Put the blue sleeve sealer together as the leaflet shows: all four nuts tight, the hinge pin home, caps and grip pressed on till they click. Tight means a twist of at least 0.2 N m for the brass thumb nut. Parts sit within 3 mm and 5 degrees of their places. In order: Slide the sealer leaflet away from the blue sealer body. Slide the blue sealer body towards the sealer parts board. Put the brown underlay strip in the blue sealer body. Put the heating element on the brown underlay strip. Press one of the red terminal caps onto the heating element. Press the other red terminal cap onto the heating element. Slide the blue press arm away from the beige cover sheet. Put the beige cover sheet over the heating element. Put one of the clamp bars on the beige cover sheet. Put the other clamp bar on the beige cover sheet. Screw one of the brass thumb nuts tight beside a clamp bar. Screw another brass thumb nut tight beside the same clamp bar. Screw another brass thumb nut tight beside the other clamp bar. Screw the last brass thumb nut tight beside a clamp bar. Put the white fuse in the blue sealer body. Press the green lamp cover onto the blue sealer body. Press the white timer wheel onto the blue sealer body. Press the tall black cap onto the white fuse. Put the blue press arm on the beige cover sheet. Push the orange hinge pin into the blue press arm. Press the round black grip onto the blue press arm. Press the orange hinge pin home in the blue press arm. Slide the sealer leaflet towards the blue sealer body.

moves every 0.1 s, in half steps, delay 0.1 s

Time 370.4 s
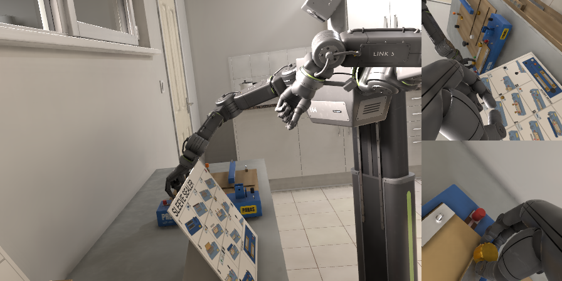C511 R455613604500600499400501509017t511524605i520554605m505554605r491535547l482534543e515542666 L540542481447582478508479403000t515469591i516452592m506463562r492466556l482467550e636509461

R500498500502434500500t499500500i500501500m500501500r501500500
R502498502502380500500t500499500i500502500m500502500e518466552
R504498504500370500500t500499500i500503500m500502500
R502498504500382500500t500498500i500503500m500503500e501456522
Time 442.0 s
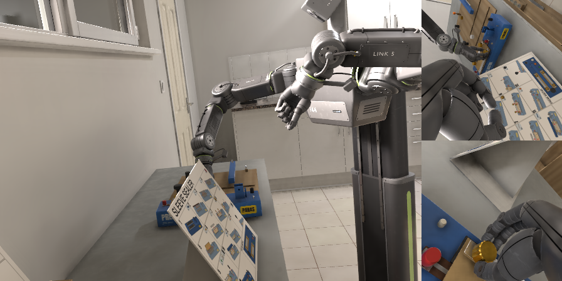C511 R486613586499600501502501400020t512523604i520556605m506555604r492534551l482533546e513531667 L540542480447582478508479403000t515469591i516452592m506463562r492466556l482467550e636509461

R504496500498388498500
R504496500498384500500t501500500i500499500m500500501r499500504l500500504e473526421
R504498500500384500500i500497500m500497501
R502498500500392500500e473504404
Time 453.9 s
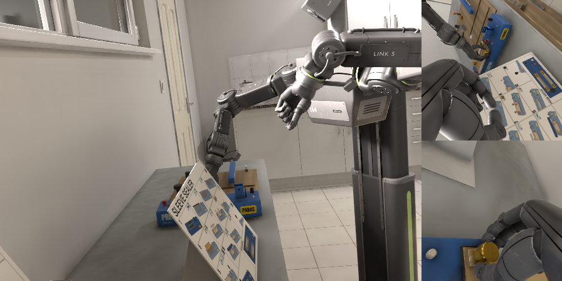C511 R487613586501600501445502417024t512521604i520558605m505557605r492536547l481535543e517540672 L540542480447582478508479403000t515469591i516452592m506463562r492466556l482467550e636509461

R494496503498410500500t501504500i500496500m501500500r500498509l501497507
R494496501498408500500t501505500i500495500m501500500
R498496500498402500500i500495500e491530471
R504496498496420498500i500498499m500498499r500500502l500500502
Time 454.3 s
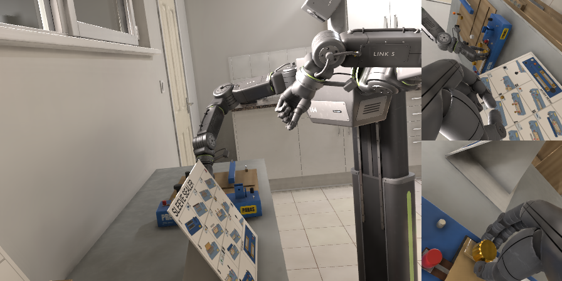C511 R486613586499600502497501400021t513524604i520557606m505558605r492534554l482532549e514533669 L540542480447582478508479403000t515469591i516452592m506463562r492466556l482467550e636509461

R506496499496452496500t501508497i499495498m500495498r500500498l500501499
R504498500498482498500t501515495i499492497m499492497l501500498
Rl501500498
Rt500511497i499494499m500496499r500500498l501500498
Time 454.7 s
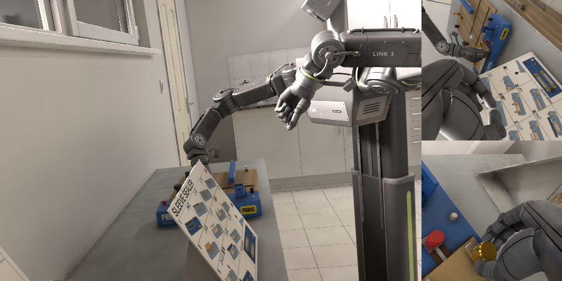C511 R486612586500600499526499403017t513525604i520556605m505554604r492534553l482533548e513538665 L540542481447582478508479403000t515469591i516452592m506463562r492466556l482467550e636509461

Rr500500498l500500498
R502498500500504500500t501512497r500500498
R502498502500510500500r500500498l500500498
R502498502500520500500
R502498502500530500500r500500498l500501498
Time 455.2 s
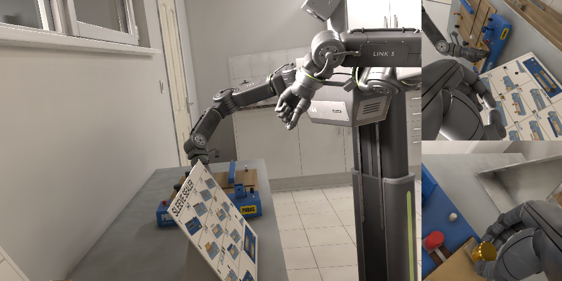C511 R486612586500600500524500403017t513525604i520555605m505554604r492534551l482533546e513537666 L540542481447582478508479403000t515469591i516452592m506463562r492466556l482467550e636509461

R502498502502538500500
R500498502502544500500r500501498l500501498
R502498500500548500500
R502498500500550502500
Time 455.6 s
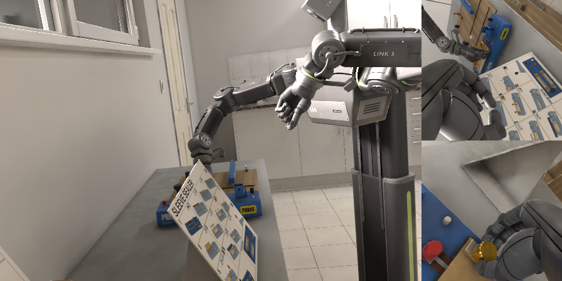C511 R486612586500600501503501400017t511525604i520555605m505555604r492534549l482534544e514535668 L540542480447582478508479403000t515469591i516452592m506463562r492466556l482467550e636509461

R502498500498542502500
R502498500498532500500i499494498m499495498r500501499l500501499
R502498500498524500500
R502498500500522500500e500498500
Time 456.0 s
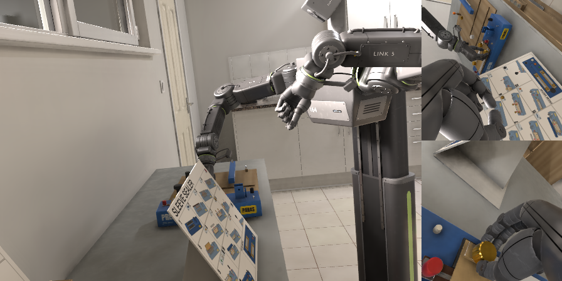C511 R486612586499600500478500402017t511525604i520555605m505555604r492535548l482534543e515533670 L540542481447582478508479403000t515469591i516452592m506463562r492466556l482467550e636509461

R502498500500520500500t505512497m500496499r499501499
R502498500500520500500t505512496
R502498500500498500500
hold
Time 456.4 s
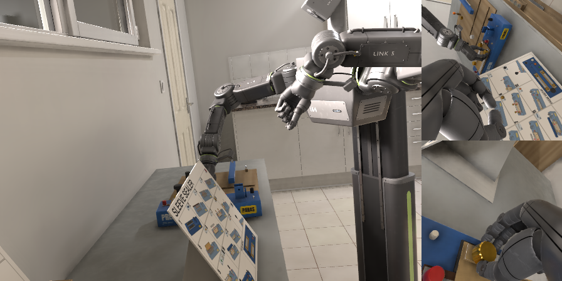C511 R486612586500600500466500406017t510525604i520555605m505554604r491536547l482535542e515533671 L540542481447582478508479403000t515469591i516452592m506463562r492466556l482467550e636509461

Rt506512497
R502498500
hold
Rt505515495i499493498m500495498
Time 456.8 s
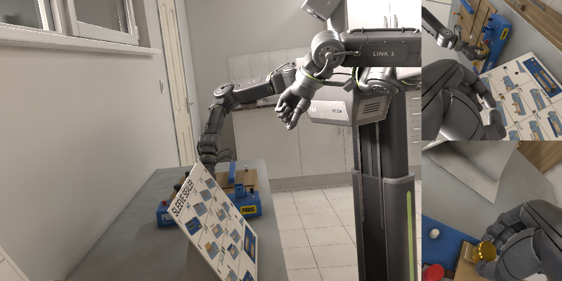C511 R486612586500600500470500405017t511525604i520555605m505554604r491536547l482535542e515533670 L540542481447582478508479403000t515469591i516452592m506463562r492466556l482467550e636509461

Rt506524490i498489496m500491496r500500501l500500501
R502498500500502500500t507531485i498485495m500487494
R504498500500508500500
R504498500500516500500t507531485i497483494m499486494r500500499
R506498499500524500500
R504498500500530500500t508531485
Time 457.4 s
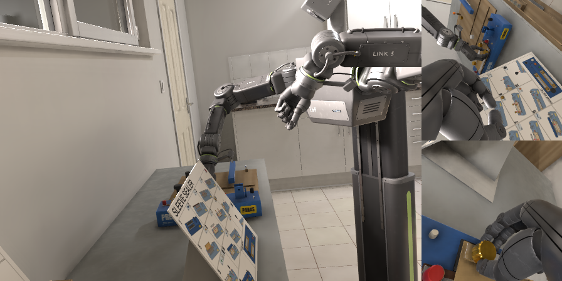C511 R486612586500600500466500406015t511526604i520554605m505554604r491536548l481535543e515533671 L540542481447582478508479403000t515469591i516452592m506463562r492466556l482467550e636509461

R504498500500534500500
R504498500500536500500
R504498500500536500500
R504498498500536502500
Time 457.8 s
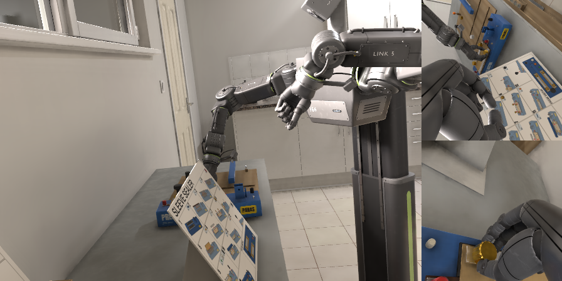C511 R487612586500600500449500414015t510526604i519555605m504553604r491536547l481535543e517536672 L540542481447582478508479403000t515469591i516452592m506463562r492466556l482467550e636509461

R504498498500536502500
R504498498500536500500
R504498498498536500500
R504498498498534500500t510531484i499484494
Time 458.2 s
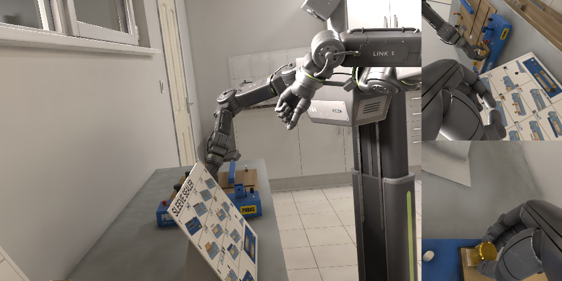C511 R487612586499600500432500426015t509526604i519554605m504553604r491536547l481535543e518540672 L540542481447582478508479403000t515469591i516452592m506463562r492466556l482467550e636509461

R502498498500526500500
hold
Rt512531484
hold
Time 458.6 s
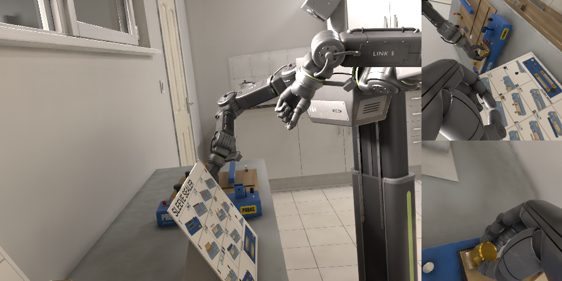C511 R487612586500600500422500438014t508526604i521553605m504553604r491536547l481535543e518542671 L540542481447582478508479403000t515469591i516452592m506463562r492466556l482467550e636509461

hold
Rt513531484
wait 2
R504498498500510500500
R504498496500520500500t514532484m500486493
R504498496500528500500
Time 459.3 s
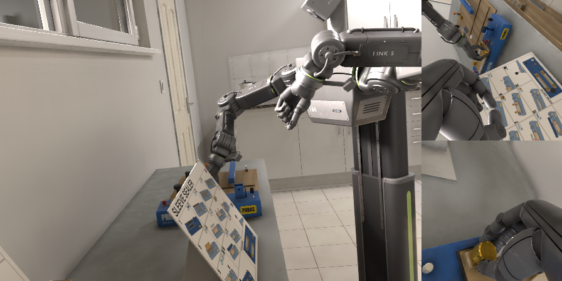C511 R486613586500600500420500440014t509527604i522553605m504553604r491536547l481535543e518542671 L540542481447582478508479403000t515469591i516452592m506463562r492466556l482467550e636509461

R504498496500532500500
R504498496500536500500
R504498496500534500500i495484494
R504498496500524502500
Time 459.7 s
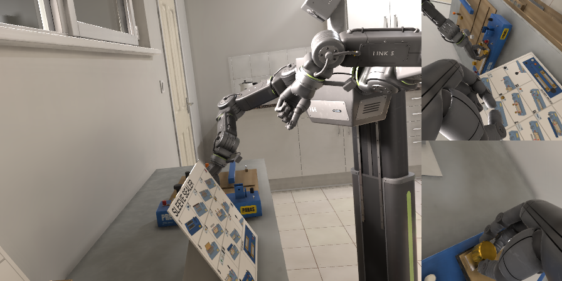C511 R487613586500600500410500456014t509526604i522553605m504553604r491536547l481535543e517545669 L540542481447582478508479403000t515469591i516452592m506463562r492466556l482467550e636509461

Rt515532483
R504498496500506500500
hold
hold
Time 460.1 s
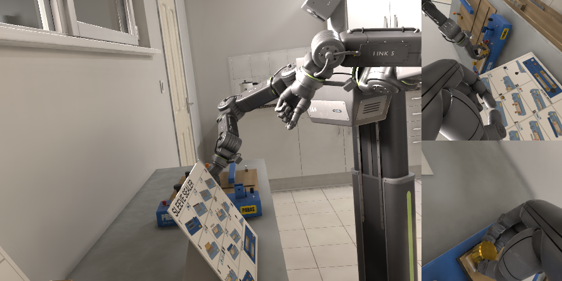C511 R487613586499600500407500463015t509526604i519554605m503553604r491536547l481535543e517546667 L540542481447582478508479403000t515469591i516452592m506463562r492466556l482467550e636509461

hold
hold
R502498500500500500500
hold
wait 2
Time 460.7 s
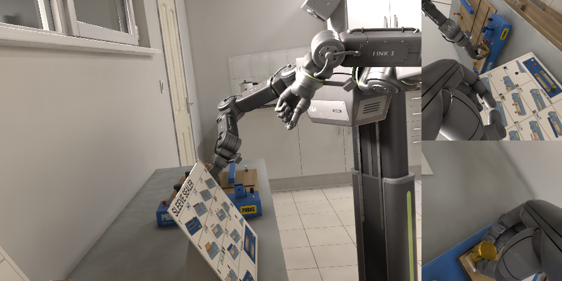C511 R487613586500600500407500463015t510526604i519555605m503553604r491536547l481535543e517546668 L540542481447582478508479403000t515469591i516452592m506463562r492466556l482467550e636509461

R502498500500500500500
hold
Rt515532483
hold
Rt511524490i498487496m501490496
R504498496t503507498i499496499m500497499
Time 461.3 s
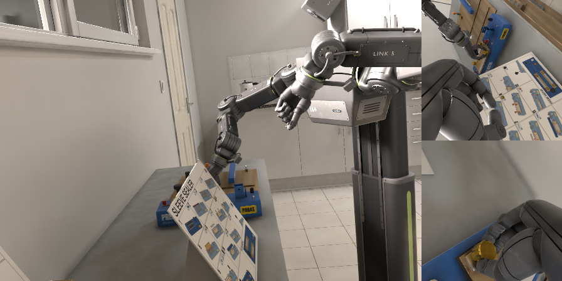C511 R487613587500600500407500462015t511526604i519555605m503553604r491536547l481535543e517546668 L540542481447582478508479403000t515469591i516452592m506463562r492466556l482467550e636509461

R503496494500504500500t499500500i500501500m500501500
Rt499499500i500501500m500502500
Rt501499500i500502500m500502500
Rt502499500i500503500m500502500
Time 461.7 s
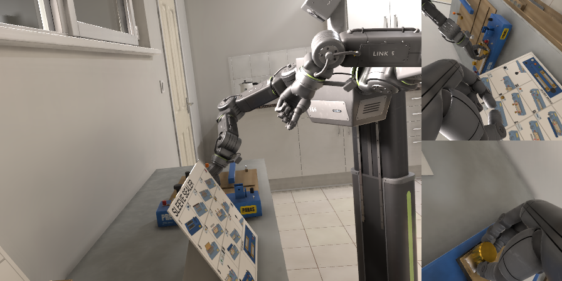C511 R487612586500600500407500464019t509524604i519556606m503555605r491536547l481535543e517546667 L540542481447582478508479403000t515469591i516452592m506463562r492466556l482467550e636509461

Rt503493500i500506500m500506500r500500501l500500501
Rt503492500m501509500r500499503l500499503
Rm501506500l501498504
Rt501498500m501502500r500498505l501499503
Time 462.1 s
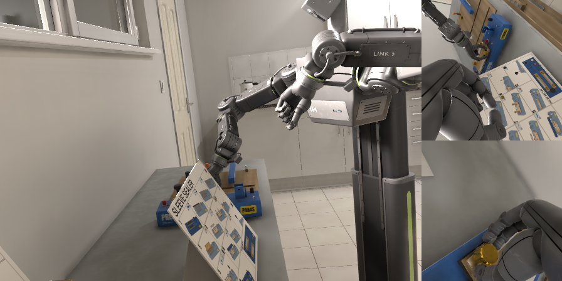C511 R487612586500600500407500464030t511518604i519561606m504560605r491536548l481535544e517546667 L540542480447582478508479403000t515469591i516452592m506463562r492466556l482467550e636509461

Rr500500503
Ri501500500r500500503l500500501
R502494502m501499501r500500503l500500501
R502482502r500500502l500500501
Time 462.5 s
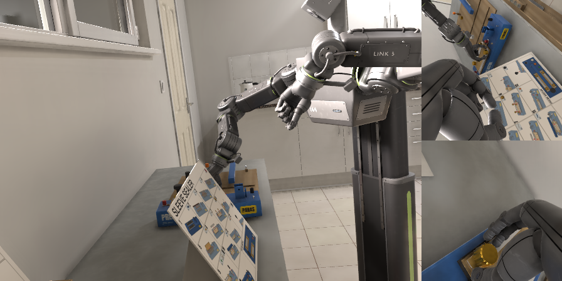C511 R487612586500600500407500464034t512516604i519562606m505563605r491535552l482534547e517546667 L540542480447582478508479403000t515469591i516452592m506463562r492466556l482467550e636509461

R501464506m501500500r500500502l500500501
R495448523500506500500r500500501l500500501
R487442548500516500500
R477458581500526500500l501500501
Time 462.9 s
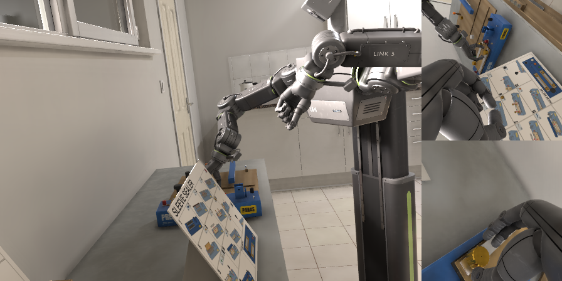C511 R487607587500600500406500465033t512516604i520562606m506562605r491534555l481534549e517544669 L540542480447582478508479403000t515469591i516452592m506463562r492466556l482467550e636509461

R470476606500534500500
R466494623500540500500
R464498627500542500500l500499501
R464500627500542500500
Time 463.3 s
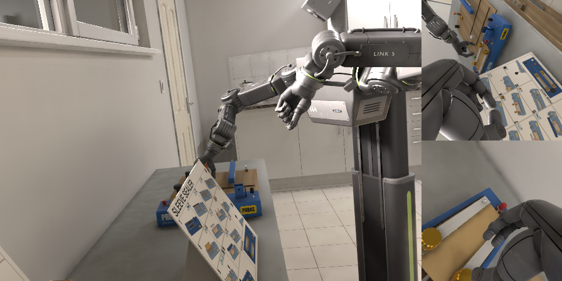C511 R482602602500600500402500482034t512516604i520562606m506562605r491534555l482534549e522539679 L540542480447582478508479403000t515469591i516452592m506463562r492466556l482467550e636509461

R464498625500542500500
R464498627502542500500
R464498627502542500500
R466498627502540502500
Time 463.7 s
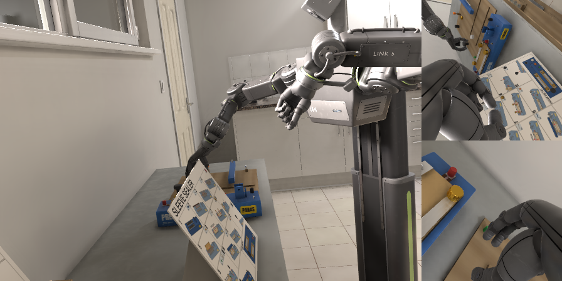C511 R475602624500600500400500508034t512516604i520562606m506562605r491534555l482533550e530534688 L540542481447582478508479403000t515469591i516452592m506463562r492466556l482467550e636509461

R470500626500542502500
R478498627500542502500
R491498630500542500500
R505498630500542500500
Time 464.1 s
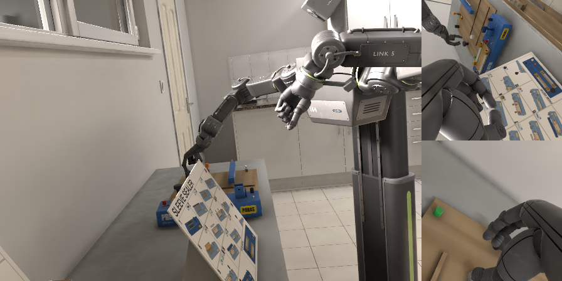C511 R469602646500600500405500532034t512516604i520562606m506562605r491534555l482533550e536529694 L540542481447582478508479403000t515469591i516452592m506463562r492466556l482467550e636509461

R515498629500542500500
R521498630502542500500
R523498630502542500500
R523498630502542500500
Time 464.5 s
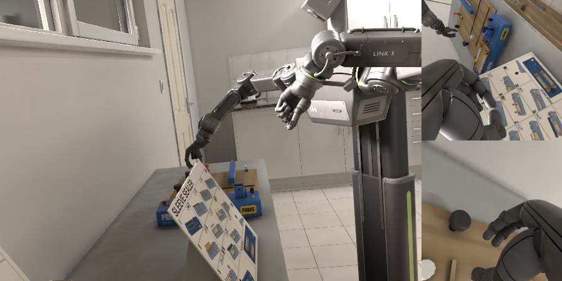C511 R471602669500600499416500555034t512516604i520562606m506562605r491534555l482533550e543523699 L540542481447582478508479403000t515469591i516452592m506463562r492466556l482467550e636509461

R523500628500542500500e532480516
R523498628500542500500e532484516
R523500628500540500500
R523506626502540500500
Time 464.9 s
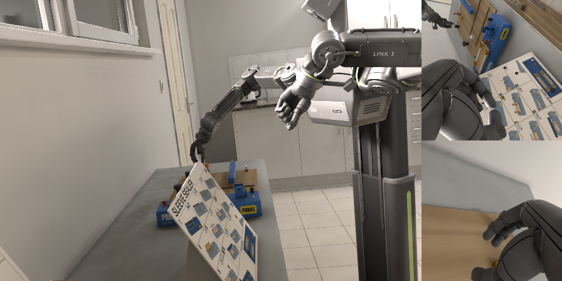C511 R474602691500600499433500574034t512516604i520562606m506562605r491534555l482533550e549519702 L540542481447582478508479403000t515469591i516452592m506463562r492466556l482467550e635509461

R524520618502538500500
R518544590502530500500
R513564559502520500500
R505566528
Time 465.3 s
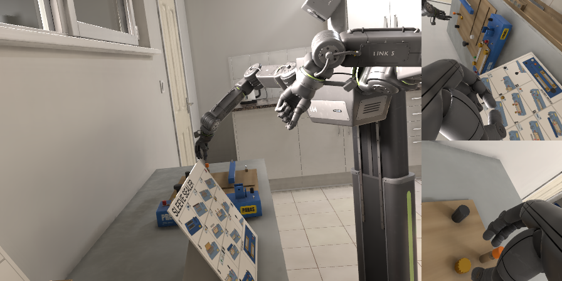C511 R478605712500600499451500587034t512516604i520562606m506563605r491534555l482533550e551518703 L540542481447582478508479403000t515469591i516452592m506463562r492466556l482467550e635509461

R503554510
R502530502
hold
hold
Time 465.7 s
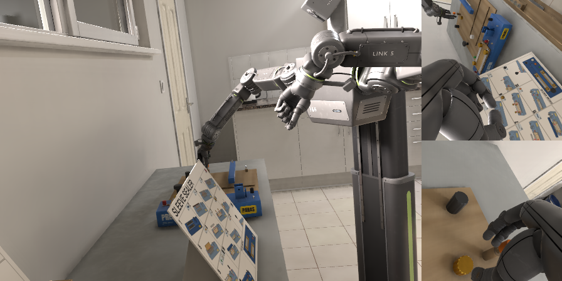C511 R478615716500600500455500589034t512516604i520562606m506563605r491534555l482533550e547522701 L540542481447582478508479403000t515469591i516452592m506463562r492466556l482467550e635509461

hold
hold
hold
hold
R502498498
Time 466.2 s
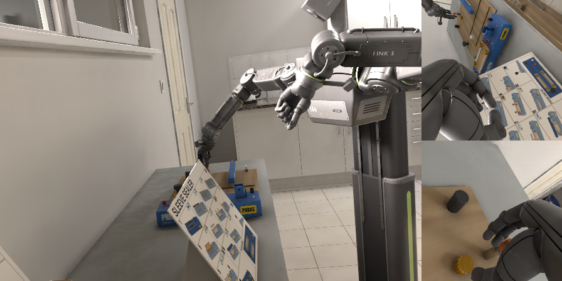C511 R478616716500600500454500589034t512516604i520562606m506563605r491534555l482533550e546522701 L540542481447582478508479403000t515469591i516452592m506463562r492466556l482467550e635509461

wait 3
R502514500
R504530500
R504550500
R504558502t500502500i500496499m500498500
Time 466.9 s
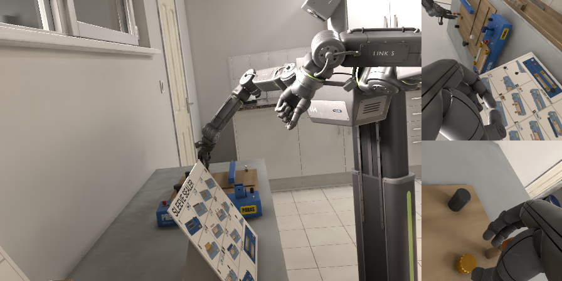C511 R478618715500600500454500589034t512516604i520562606m506563605r491534555l482533550e545523700 L540542481447582478508479403000t515469591i516452592m506463562r492466556l482467550e635509461

R504554500t500504500i500494499m500496500
R502540500t500504500i500495500m500496500
R502520500t500504500i500496500m500496500
Rt500504500i500496500m500496500
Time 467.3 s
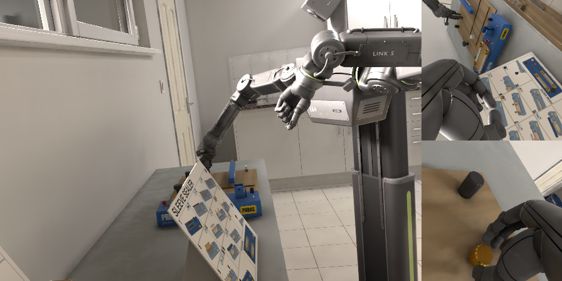C511 R479627715500600500454500589027t512519604i520557605m506559605r491534555l482533550e542528698 L540542481447582478508479403000t515469591i516452592m506463562r492466556l482467550e635509461

Ri500495500m500496500
Rt500499500m500496500
Ri500501500m500496500
Rm500495500
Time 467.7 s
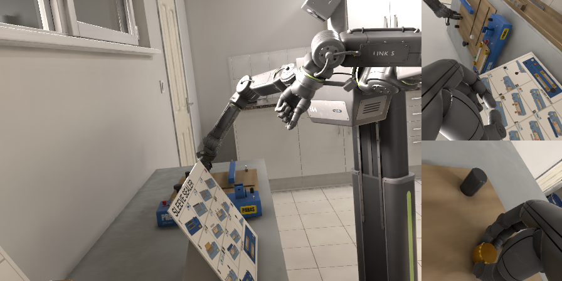C511 R479628716500600500454500589021t512521604i521554605m506555605r491534555l482533550e541529697 L540542481447582478508479403000t515469591i516452592m506463562r492466556l482467550e636509461

Rt501502500i499498500m499500500
Rt501507499i499495499m499499499r500500499l501500499
Rr500500497l501500498
R502496500t500506499i500497499m500498499
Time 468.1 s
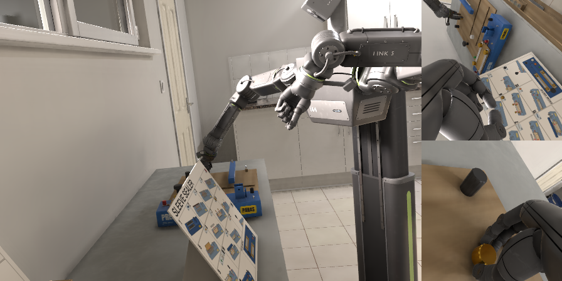C511 R479628716500600500454500589020t513520604i520553605m505554605r491534555l482533550e541529697 L540542481447582478508479403000t515469591i516452592m506463562r492466556l482467550e635509461

R502484500t500506499l500500498
R502466500t500507498i499496499m500497499r500500498l500500498
R502438500r500500498
R502414498t501508498i499495499m500496499r500500498l501501498
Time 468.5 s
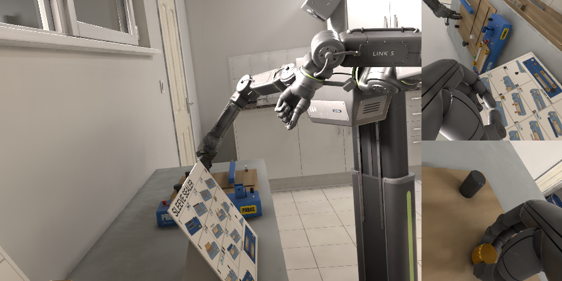C511 R478626715500600500454500589019t512522604i520553605m505553605r492534552l482533547e542528698 L540542481447582478508479403000t515469591i516452592m506463562r492466556l482467550e635509461

R499392492498496500500r500500498l501501498
R494384479498488500500t501509498r500500498
R485406459498474500500t501510498i499494498m500495498r500500498l500500498
R475438440500464500500r500501498
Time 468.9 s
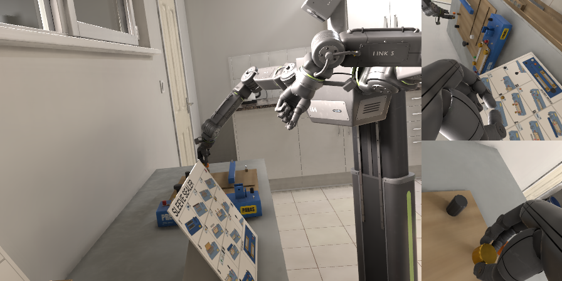C511 R478610714500600500453500588018t512522604i520552605m505553605r492534550l483534545e549519702 L540542481447582478508479403000t515469591i516452592m506463562r492466556l482467550e635509461

R469470427500456500500l500501499
R467488421500454500500l500501499
R467496421500452500500
R469498421498452500500t501511498r500501499l500501499
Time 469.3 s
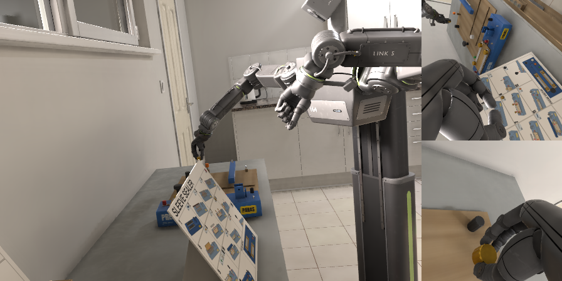C511 R473602703500600500433500574018t512522604i520552605m505553605r492535548l482534544e551517703 L540542481447582478508479403000t515469591i516452592m506463562r492466556l482467550e635509461

R469498423498452502500
R469498423498454502500
R469498421500454500500
R467498423500454500500
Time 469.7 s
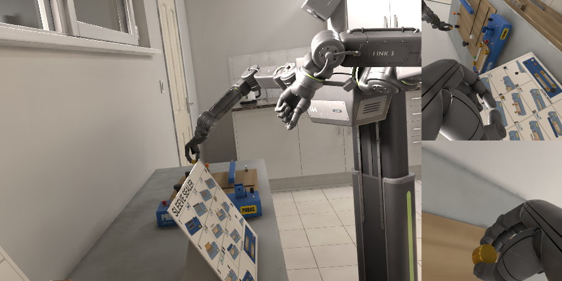C511 R467602689500600500415500552018t512522605i520552605m505553605r492536547l482535543e548519701 L540542481447582478508479403000t515469591i516452592m506463562r492466556l482467550e635509461

R467498421500452500500
R467498423500452502500
R469498421500452502500
R469498423498454500500
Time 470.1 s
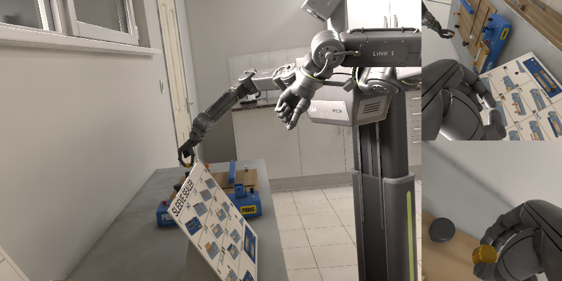C511 R461602676500600500404500526018t512522605i520552605m505553605r492536547l482535543e544522699 L540542481447582478508479403000t515469591i516452592m506463562r492466556l482467550e636509461

R469498423498454500500
R471498423498454500500
R475496420500454502500
R481496420500454502500
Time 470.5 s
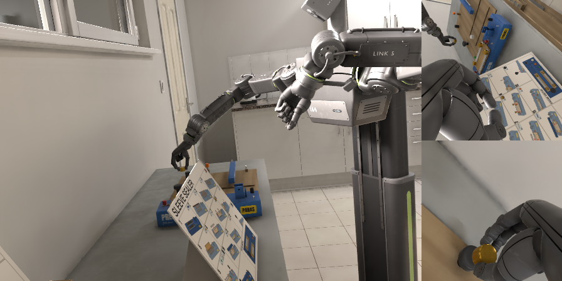C511 R455602662500600500400500498018t512522605i520552605m505553605r492536547l482535543e539526696 L540542481447582478508479403000t515469591i516452592m506463562r492466556l482467550e636509461

R487498419500452500500e465514474
R493498418500452500500
R499498418500452500500
R503498417498454500500
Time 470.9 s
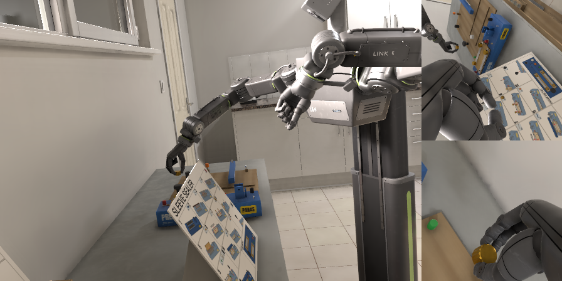C511 R452602648500600500404500470018t512522605i520552605m505553605r492536547l482535543e533529692 L540542481447582478508479403000t515469591i516452592m506463562r492466556l482467550e636509461

R504498417498454500500
R504496415498454500500
R504496415500452502500
R504498415500454500500
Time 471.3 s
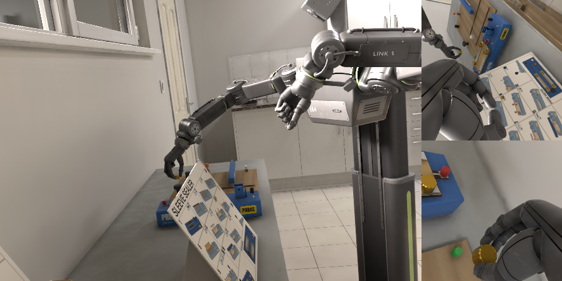C511 R452602633500600500416500445018t512522605i520552605m505553605r492536547l482535543e528532687 L540542481447582478508479403000t515469591i516452592m506463562r492466556l482467550e636509461

R506498415500454500500
R506498415500454500500
R506498417500452500500
R504498417498452500500t500511497m500496499
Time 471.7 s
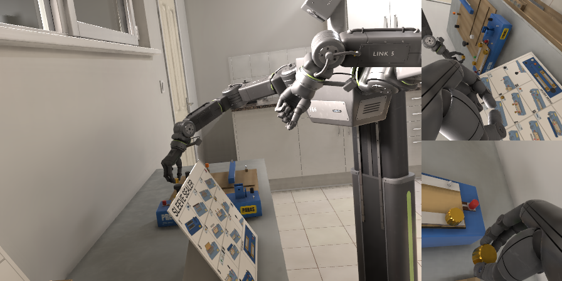C511 R453602619500600500435501424018t512522605i520552605m505553605r492536547l482535543e523535681 L540542481447582478508479403000t515469591i516452592m506463562r492466556l482467550e636509461

R504498417498452500500
R506498415498454502500
R506498415500454502500e464516432
R506498417500454502500e465514427
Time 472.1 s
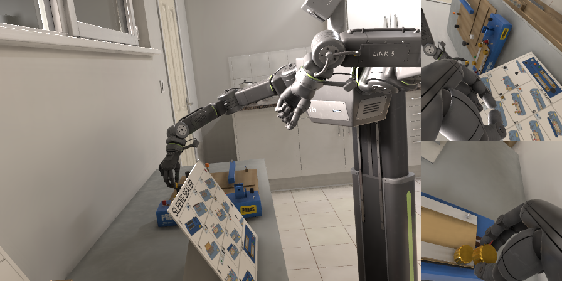C511 R453602604500600500459500409018t511522604i520552605m505553605r492536547l482535543e517539671 L540542481447582478508479403000t515469591i516452592m506463562r492466556l482467550e636509461

R505504423500456500500e467514421
R504510431500462500500
R502524451500474500500
R503532473500486502500
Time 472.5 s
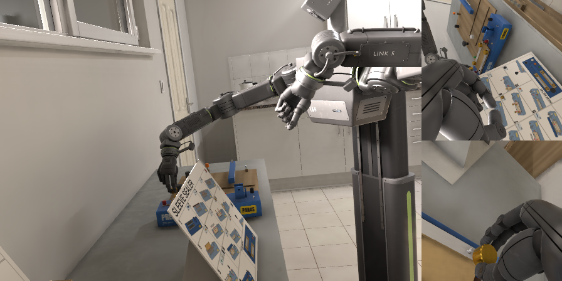C511 R454603590500600500485500401018t511522604i520552605m505553605r492536547l482535543e511542658 L540542480447582478508479403000t515469591i516452592m506463562r492466556l482467550e636509461

R503526492
hold
Rt503510498m500495498
R502498502500500500500
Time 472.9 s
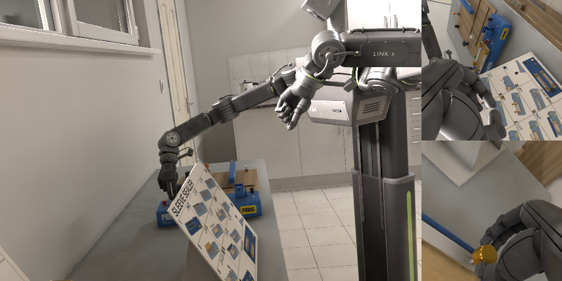C511 R454607586500600500491500400018t511522604i520552605m505553605r492536547l482535543e511545654 L540542480447582478508479403000t515469591i516452592m506463562r492466556l482467550e636509461

hold
hold
hold
hold
